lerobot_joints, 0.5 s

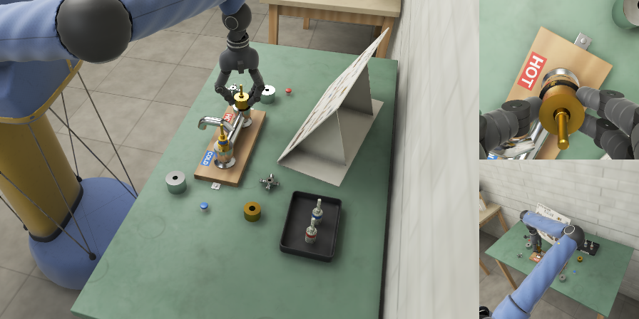R joints 107 20 -106 99 -77 14 151, 756 5 115, 0 1 -100, 95 32 1, 32, tips 0 -27 176, 15 27 177, -15 28 178. Torso joints 650. Base. Camera 977 -978 894, -16 68 -72, 98 20 -3
{"j1.pos": 107.1, "j2.pos": 19.5, "j3.pos": -105.9, "j4.pos": 99.5, "j5.pos": -77.0, "j6.pos": 13.8, "j7.pos": 150.6, "grip.pos": 21, "thumb_x.pos": 0.0, "thumb_y.pos": -27.4, "thumb_z.pos": 175.7, "index_x.pos": 15.2, "index_y.pos": 26.6, "index_z.pos": 177.5, "middle_x.pos": -15.2, "middle_y.pos": 27.6, "middle_z.pos": 177.7, "t1.pos": 650.1, "forward.pos": 0.0, "left.pos": 0.0, "turn_left.pos": 0.0}

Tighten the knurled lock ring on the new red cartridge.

{"j1.pos": 108.5, "j2.pos": 19.2, "j3.pos": -107.9, "j4.pos": 99.7, "j5.pos": -75.2, "j6.pos": 14.8, "j7.pos": 153.2, "grip.pos": 11, "thumb_x.pos": 0.0, "thumb_y.pos": -19.4, "thumb_z.pos": 173.7, "index_x.pos": 15.2, "index_y.pos": 20.6, "index_z.pos": 176.5, "middle_x.pos": -15.2, "middle_y.pos": 20.6, "middle_z.pos": 176.7, "t1.pos": 649.3, "forward.pos": 0.0, "left.pos": -0.1, "turn_left.pos": 0.0}
